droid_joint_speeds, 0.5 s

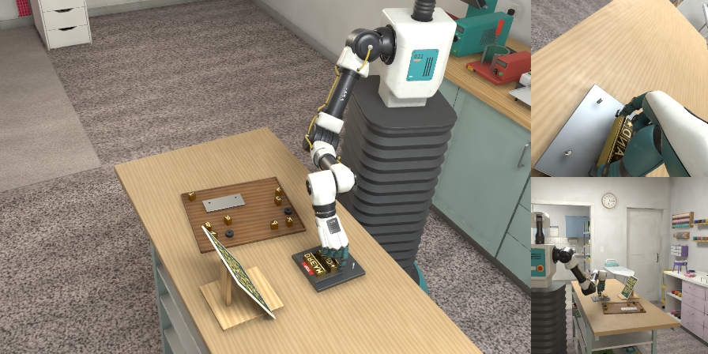R joints 19 25 90 35 -81 -19, 505 -358 48, -13 -4 -99, 93 33 -13, 52, tips 16 1 125, 16 91 125, 6 45 63, -10 43 56, -22 41 51. Torso joints 433. Base. Camera 1599 -756 1204, -78 14 -61, 14 99 4

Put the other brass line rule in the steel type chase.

[-0.14, 0.08, 0.09, 0.12, 0.23, 0.02, 0.62, 0.000, 0.000, 0.000, 0.000, 0.000, 0.000, 0.000, 0.000, 0.000, 0.000, 0.000, 0.000, 0.000, 0.000, 0.000, 0.000, 0.000, 0.000, 0.000]
